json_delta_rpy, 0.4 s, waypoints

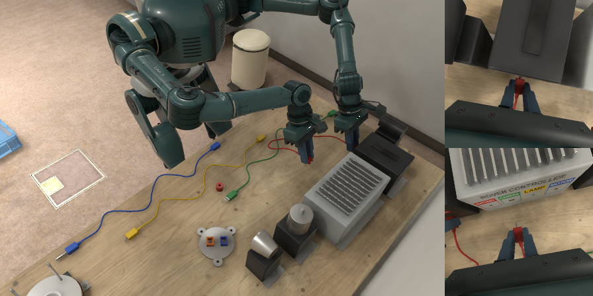R 560 -1 856, 40 0 -92, 0 -100 -1, 17. L 621 160 834, 38 0 -92, 0 -100 0, 17. Base. Camera 852 -657 1653, -46 47 -75, 70 72 2

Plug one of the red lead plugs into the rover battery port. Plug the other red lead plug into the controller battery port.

{"right": {"position": {"x": 0.7, "y": 0.0, "z": -0.7}, "rotation": {"roll": 0.0, "pitch": 0.1, "yaw": 0.0}, "grip": 0.00}, "left": {"position": {"x": 14.4, "y": 0.0, "z": 0.0}, "rotation": {"roll": 0.0, "pitch": -0.6, "yaw": 0.0}, "grip": 0.00}, "base": {"forward": 0.0, "left": -0.1, "turn_left": 0.0}}
